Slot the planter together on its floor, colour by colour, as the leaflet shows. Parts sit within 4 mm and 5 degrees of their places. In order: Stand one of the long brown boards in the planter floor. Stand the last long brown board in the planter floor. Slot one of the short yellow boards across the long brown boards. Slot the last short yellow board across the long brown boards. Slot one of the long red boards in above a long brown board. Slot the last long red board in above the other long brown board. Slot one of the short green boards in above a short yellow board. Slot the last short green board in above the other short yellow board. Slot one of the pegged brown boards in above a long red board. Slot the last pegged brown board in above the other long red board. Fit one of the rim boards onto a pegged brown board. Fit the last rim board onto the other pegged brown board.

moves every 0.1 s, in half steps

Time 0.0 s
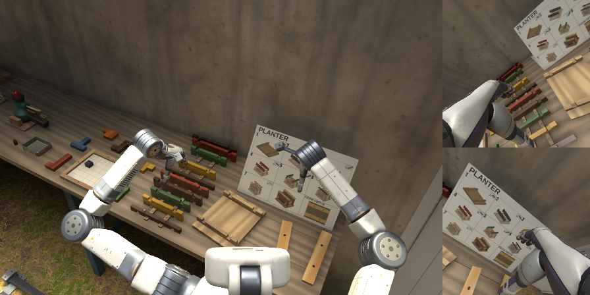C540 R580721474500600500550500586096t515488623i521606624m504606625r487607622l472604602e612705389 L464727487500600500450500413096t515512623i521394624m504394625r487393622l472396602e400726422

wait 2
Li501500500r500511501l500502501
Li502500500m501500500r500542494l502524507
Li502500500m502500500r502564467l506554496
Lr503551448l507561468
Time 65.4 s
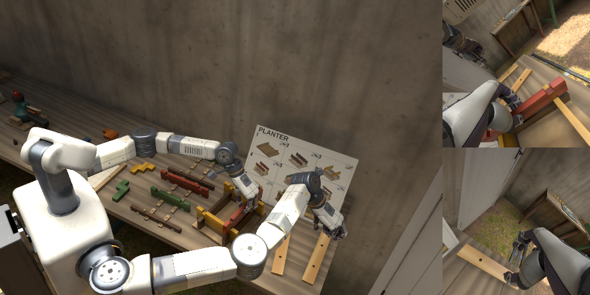C540 R596750440500600500588500452054t515512624i524581625m506581625r490540566l478539559e523706385 L527756470499600497424501565008t515467624i524443625m506443625r490457556l478458551e434715512

L500508497
L499508498
hold
L500502500
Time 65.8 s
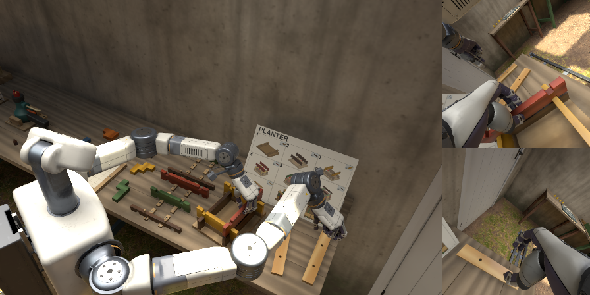C540 R596750440500600500588500452054t515512624i524581625m506581625r490540566l478539559e523706385 L527757470499600498425500566008t515467624i524443625m506443625r490457556l478458551e434716512

hold
hold
L499498498503500498500
L499496498505500497500
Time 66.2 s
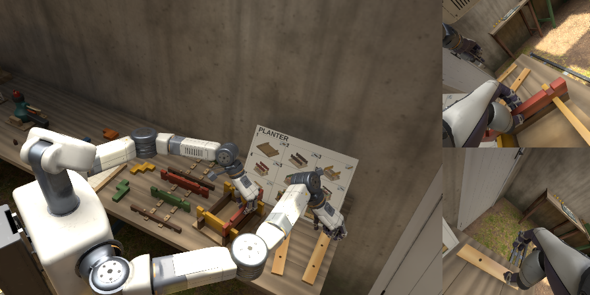C540 R596750439500600500588500452054t515512624i524581625m506581625r490540566l478539559e523706385 L527757470499600499425500566008t515467624i524443625m506443625r490457556l478458551e434716512

hold
L500498500502502499500
L501500502498502501500
L501502502497500502500
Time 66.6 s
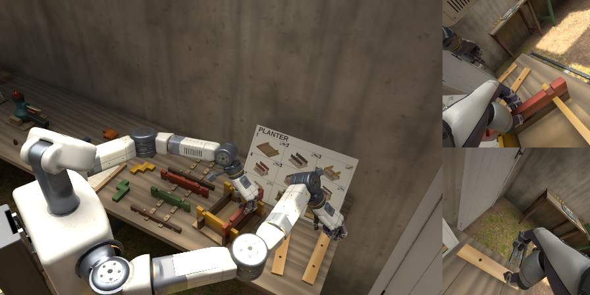C540 R596750439500600501588500452054t515512624i524581625m506581625r490540566l478539559e523706385 L527757469500600500425500566008t515467624i524443625m506443625r490457556l478458551e434715512

L502504503495500503500
L501506502495500503500
hold
hold
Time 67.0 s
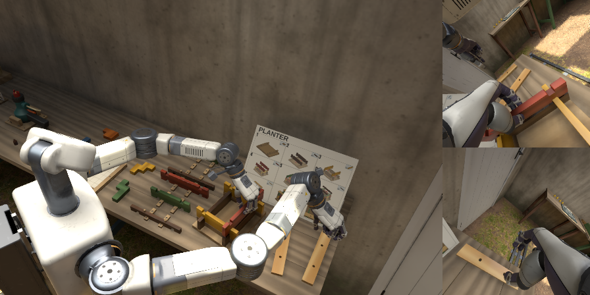C540 R596749439500600501588500452054t515512624i524581625m506581625r490540566l478539559e523706385 L528757470499600497425501566008t515467624i524443625m506443625r490457556l478458551e434716511

hold
L497500500502500499500
L496498498503500498500e496486508
L493496497503498498500e493488510
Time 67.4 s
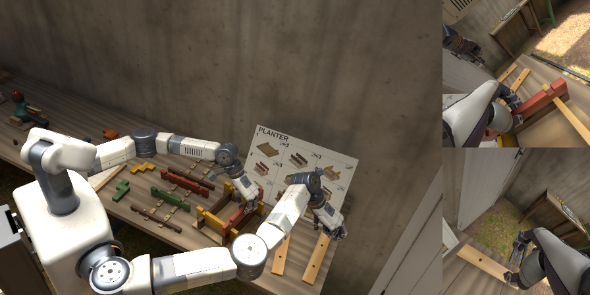C540 R596750439500600500588500452054t515512624i524581625m506581625r490540566l478539559e523706385 L527757469500600499425501566008t515467624i524443625m506443625r490457556l478458551e434715512

L493496497
L494500499498498501500
L497504500497500502500
L500506500496500505500
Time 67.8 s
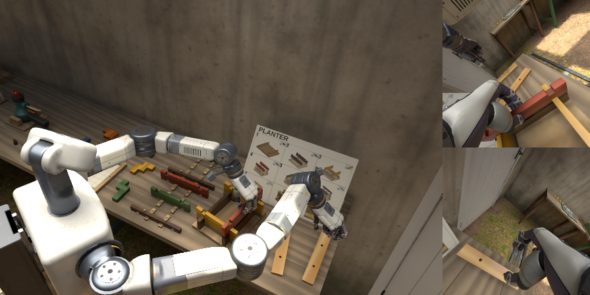C540 R596750440500600500588500452054t515512624i524581625m506581625r490540566l478539559e523706385 L527757470499600498424501565008t515467624i524443625m506443625r490457556l478458551e433715513

L500506500496500505500
L500504500
hold
hold
L499500498502502499500
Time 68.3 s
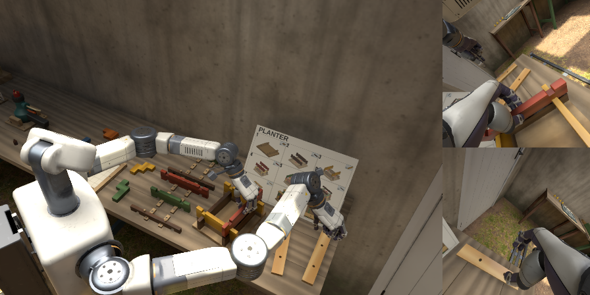C540 R596750439500600501588500452054t515512624i524581625m506581625r490540566l478539559e523706385 L527757470498600497424500565008t515467624i524443625m506444625r490457556l478458551e434715512

L500496497505502497500
L503496498
L504496499
L506500501498500501500
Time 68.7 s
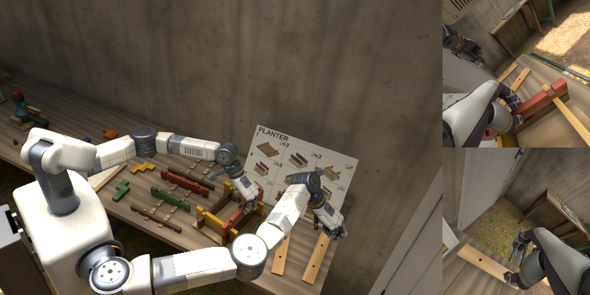C540 R596750439500600500588500452054t515512624i524581625m506581625r490540566l478539559e523706385 L527757469499600499424500565008t515467624i524443625m506443625r490457556l478458551e434715512

L504502502497500502500
L502504503495500503500
L501506504495500503500
hold
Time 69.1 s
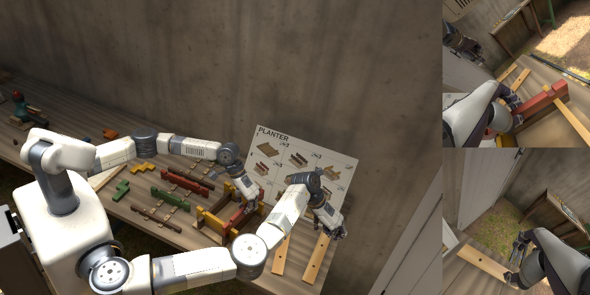C540 R596749439500600501588500452054t515512624i524581625m506581625r490540566l478539559e523706385 L528757469497600496424501565008t515467624i524443625m506443625r490457556l478458551e435715511

hold
hold
L497500500502500499500
L496498498503498498500
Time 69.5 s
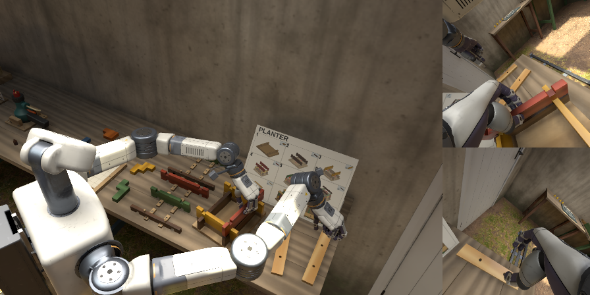C540 R596750439500600501588500452054t515512624i524581625m506581625r490540566l478539559e523706385 L528757469498600496424501565008t515467624i524443625m506443625r490457556l478458551e434715511

L493496497503496498500
L493496497502496499500
L494500499498498501500
L497504500497500502500
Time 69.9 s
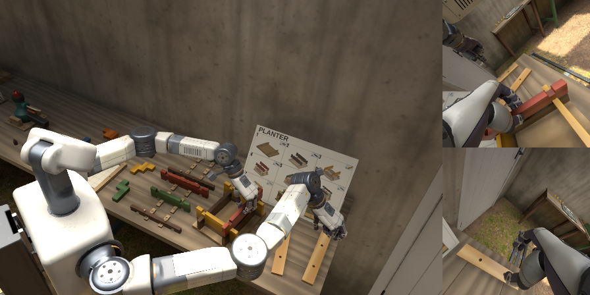C540 R596750440500600500588500452054t515512624i524581625m506581625r490540566l478539559e523706385 L527757470498600497422501563008t514467624i524443625m506443625r490457556l478458551e433715513

L500506500495500503500
L500506500496500505500
hold
hold
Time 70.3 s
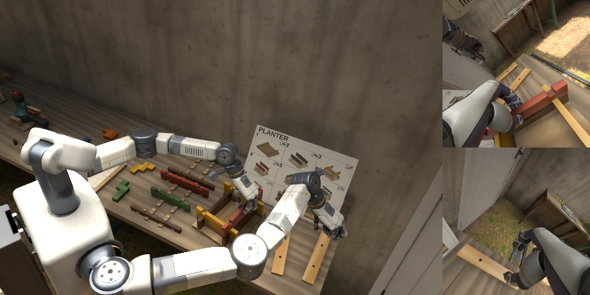C540 R596750439500600500588500452054t515512624i524581625m506581625r490540566l478539559e523706385 L527758470496600495422500563008t514467624i524443625m506443625r490457556l478458551e434716512

hold
hold
L501500502
L504502502498500501500
L503510500
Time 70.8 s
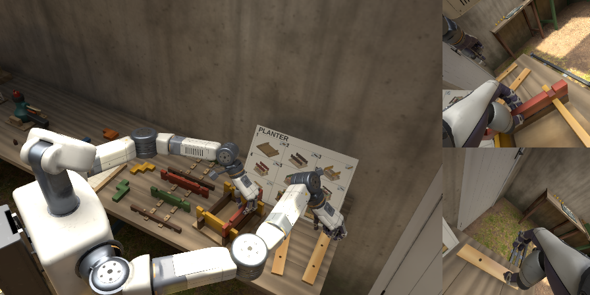C540 R596749439500600501588500452054t515512624i524581625m506581625r490540566l478539559e523706385 L527758470496600494422500563008t515467624i524443625m506444624r490457556l478458551e434716512

L503518500
L501522502
L499520498
hold
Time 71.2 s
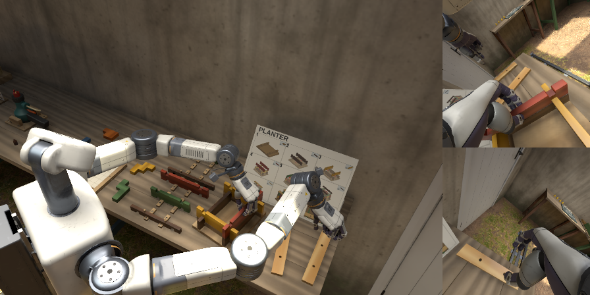C540 R596749439500600500588500452054t515512624i524581625m506581625r490540566l478539559e523706385 L527760470496600494422501563008t514467624i524444625m506444624r490457556l478458551e434717511

L500514500
hold
hold
L503508498
L505506497t502476491m500509496
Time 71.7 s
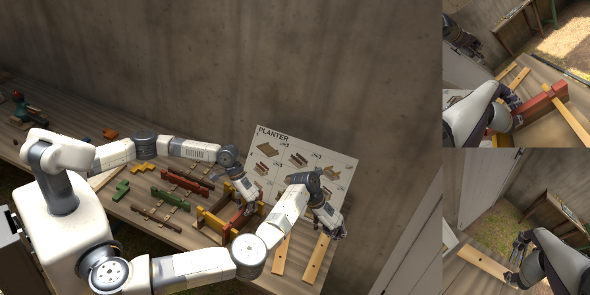C540 R595749439500600501588500452054t515512624i524581625m506581625r490540566l478539559e523706385 L527760470496600494422501563008t514467624i524444625m506444624r490457556l478458551e434717511

L505508497
L503512498t501481494i498510496m500507497
L502508499500500500500t500493498i499503499m499502499
L500502500t500501500i500499500m499499500
L498498501500500500500t500503500i500496500m499496500
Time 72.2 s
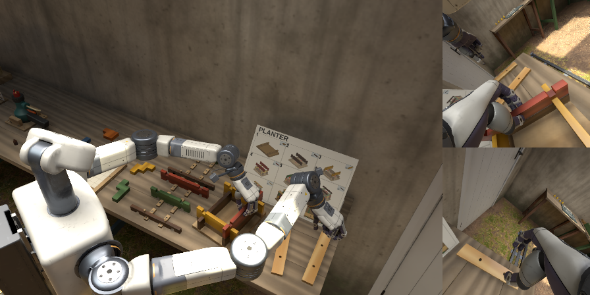C540 R596749439500600501588500452054t515512624i524581625m506581625r490540566l478539559e523706385 L528760469496600495422500563010t514469624i524444625m506444624r490457556l478458551e435717511

L498494501t500504500i500494500m500495500
L498480501t500506500i500489500m500490501r500500503l500502504
L498464504t500503500i500493501m500493501r500501504l500501503e501476504
L489454513500508500500t501500500r500502507l501502506
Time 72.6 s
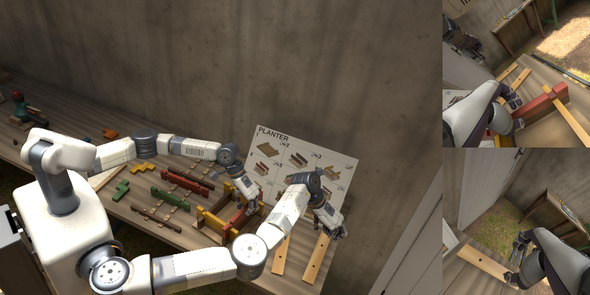C540 R596750439500600500588500452054t515512624i524581625m506581625r490540566l478539559e523706385 L527757470496600494422501563025t514475625i524434625m506435625r490458559l478460554e434715512

L477452526502516499500l501501504
L457470540500528497500m501500500r500499503l501501504
L444492552500536497500r500500502
L436510558500540500500r500500502l500500502
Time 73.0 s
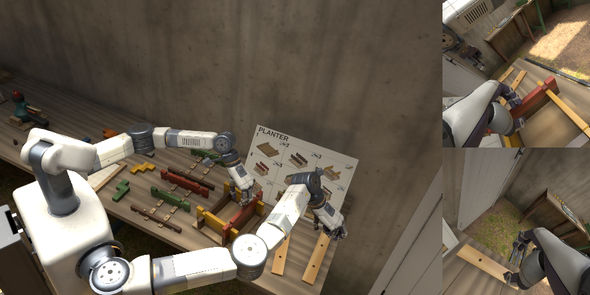C540 R596750439500600501588500452054t515512624i524581625m506581625r490540566l478539559e523706385 L520751477497600496433501575024t515473624i524434626m506434625r490458564l479461558e430714516

L435512556500540500500r500501502e462514529
L436514555500542500500e464512526
L438514554502542499500e467506523
L436518555502542499500
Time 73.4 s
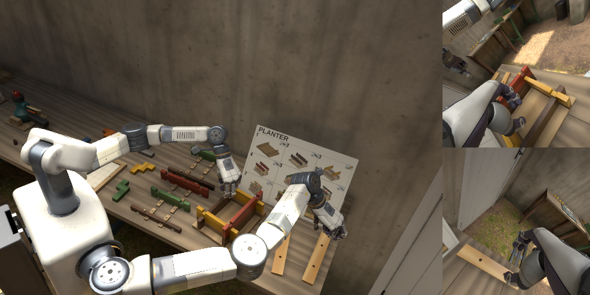C540 R596750439500600501588500452054t515512624i524581625m506581625r490540566l478539559e523706385 L508753488497600497457501590024t515473624i524434626m507434625r490459566l478461559e423716522

L436518555502540499500
L436520555499540498500
L437520557500540500500
L438522554500542500500
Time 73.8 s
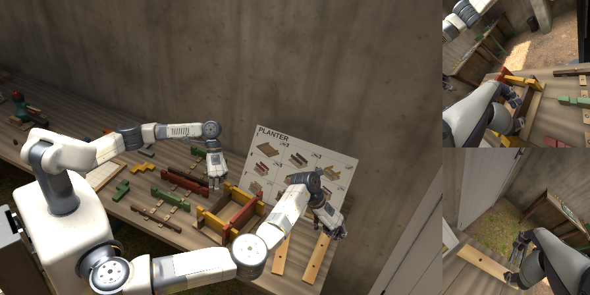C540 R596750440500600501588500452054t515512624i524581625m506581625r490540566l478539559e523706385 L495757499498600498483502598024t515473624i524434626m507434625r490459566l478461559e416719526

L439522553502542499500
L439524553502540499500e473500514
L438526554502540499500e472496515
L438528554502540499500e475502513
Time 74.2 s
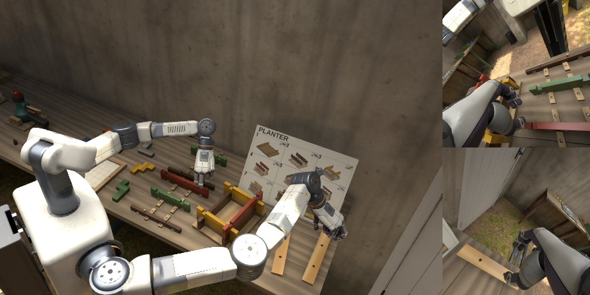C540 R596750439500600501588500452054t515512624i524581625m506581625r490540566l478539559e523706385 L483761510499600499511501599024t515473624i524434626m507434625r490459566l478461559e411720529

L439528553502542499500e475506510
L439530553500542500500e477508509
L443530551500540500500e474494511
L451526542500532500500e477486512
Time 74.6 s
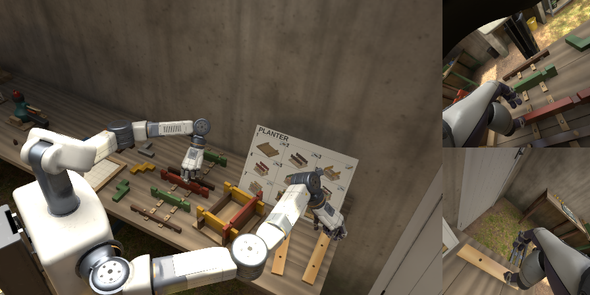C540 R596750439500600501588500452054t515512624i524581625m506581625r490540566l478539559e523706385 L472767520499600500538501593024t515473624i524434626m507434625r490459566l478461559e406720531

L463518531502524499500e483488510
L480510517502514499500e489494505
hold
hold
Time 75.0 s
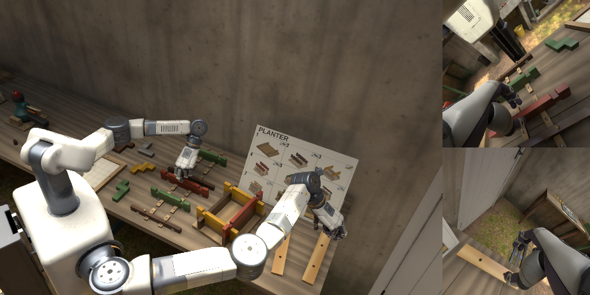C540 R596750439500600501588500452054t515512624i524581625m506581625r490540566l478539559e523706385 L467770524500600500548499588024t515473624i524434626m507434625r490459566l478461559e404719532

L500500500
hold
L500508500
L502522499
